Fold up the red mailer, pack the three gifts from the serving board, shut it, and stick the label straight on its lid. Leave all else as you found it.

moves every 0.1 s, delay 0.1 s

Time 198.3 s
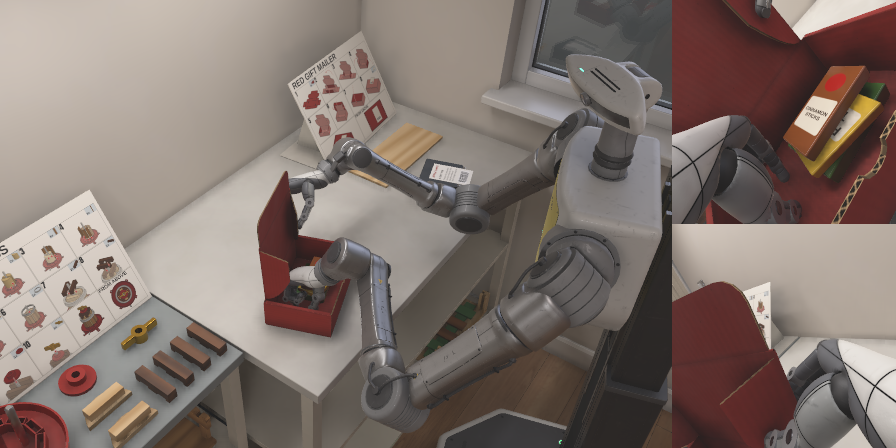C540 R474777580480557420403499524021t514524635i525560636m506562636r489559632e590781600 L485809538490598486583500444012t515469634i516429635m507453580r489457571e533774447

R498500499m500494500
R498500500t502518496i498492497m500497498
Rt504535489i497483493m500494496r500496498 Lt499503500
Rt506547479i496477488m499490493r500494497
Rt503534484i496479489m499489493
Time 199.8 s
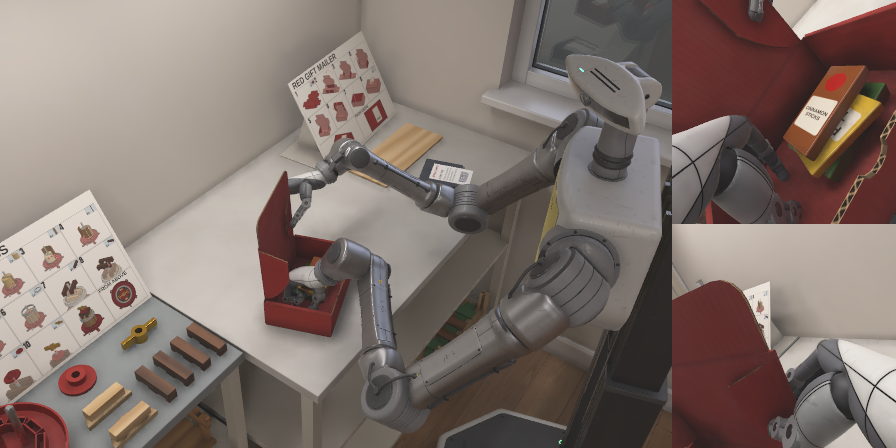C540 R474777580480557421403500524001t516536633i526553634m507553634r488553630e589781600 L485809538490598486583501444013t515470634i516428635m507453580r489457571e533774447

Rt502537481i494478487m497490494r501495498 Lt502482495i503518495m500500496r500500497
Rt501532485i495481489m497491494r501496498 Lt502481495r500500497
R501500502t500514496i498491496m500496498r500498499 Lt500502501i499492502m500500502r500500502
R503500504t500499500i501500500m504500500r499500500 Lm500500502
R504500505i500501500m502500500r499501500 Lt499505502m500500502
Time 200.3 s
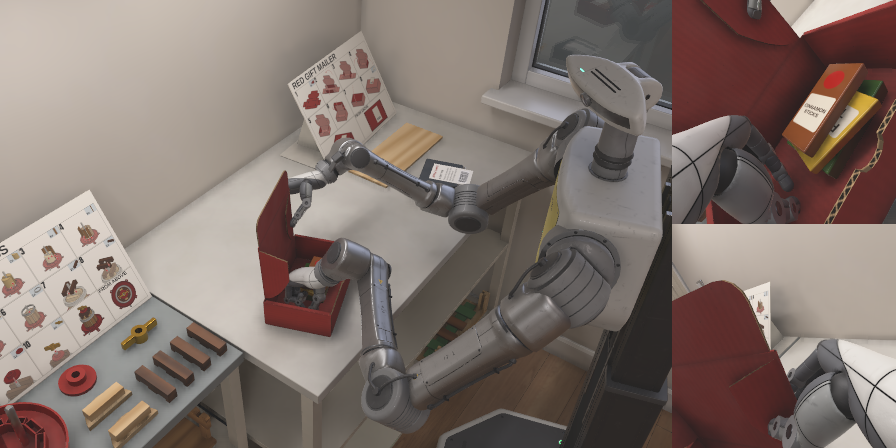C540 R474777581480557421403499524002t516536633i524554635m507554634r489553630e590781600 L485809538491598485583499444006t516467633i518437633m507453578r489457570e533774447

Rm501501500 Li498492502m500500501
Rt500500499i500501500r500501500 Lt499504501i498492502
Rt500500499i500502500m501502499r500502499 Lt499504501
R500500500t500497500i500507500m501507499r500509500 L500500500500500500500i499492502
Rt499494500i501516499m500514499r500516500 Lt499504501i499491502
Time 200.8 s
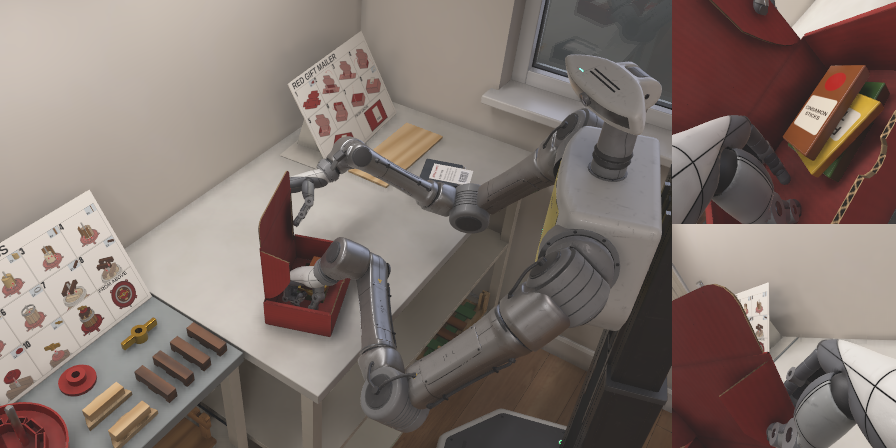C540 R475777582480557421403499524011t515531633i525558635m509557634r488557630e590781601 L485809538491598485583500444010t515469634i517433635m507453580r489456571e533774448

Rt498490501i501517500m500517501r501517501 Li499492501
Rt498489500i500512500m499513501r501512501 Lt500499500
Rt499492500i499505501m498506501
Rt499495500 Lt500498500
Rt500498501 Lt500499499
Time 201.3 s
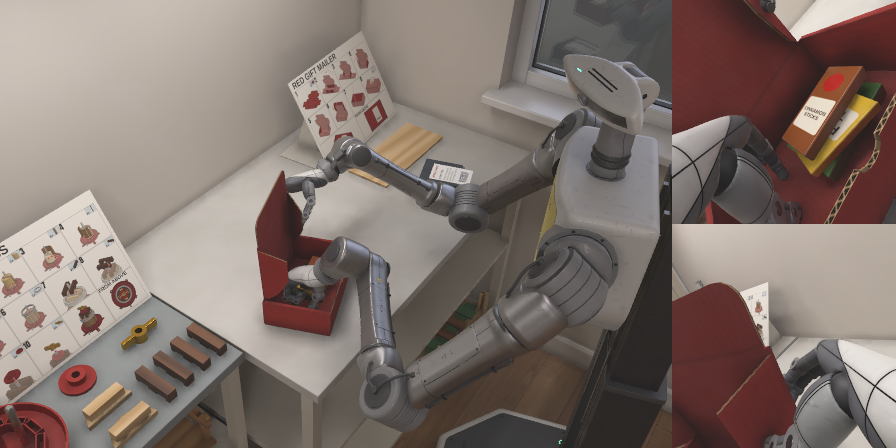C540 R475777582480557421403500524042t513518633i525576635m508576635r489576631e590781601 L485809539490598485583500444015t515470635i516426636m507453580r489456571e533774447

Rt500500501 Lt500499499i500499500
Rt500502500
Rt501503500 L501502498i500501500
R503499500t501504500 L502507497
R505499502 L503510497i500502501
